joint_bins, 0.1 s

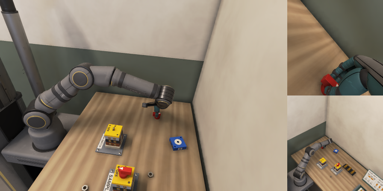R joints -19 43 -19 65 51 79 -102, 538 177 865, 0 0 -100, -8 100 0, 13, tips 13 27 104, 18 53 105, 4 53 105. Torso joints 415. Base. Camera 526 -449 1402, -8 82 -57, 99 13 6

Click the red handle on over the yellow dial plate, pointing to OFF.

128 128 128 128 128 128 128 0 129 133 127 128 125 127 128 127 128 128 128 128 128
